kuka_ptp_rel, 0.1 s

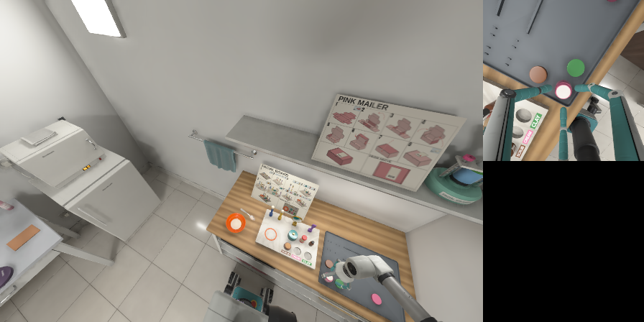R joints 81 85 -108 112 -102 66 35, 346 -399 64, 0 0 -100, -100 9 0, 55, tips 0 -34 200, 29 17 199, -29 17 200. Torso joints 442. Base. Camera 52 17 1166, 62 25 -74, 36 -93 -1

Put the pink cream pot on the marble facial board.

PTP_REL {A1 -0.67, A2 -0.59, A3 -0.39, A4 -0.58, A5 -0.37, A6 -1.00, A7 0.23}
GRIP(54.7)
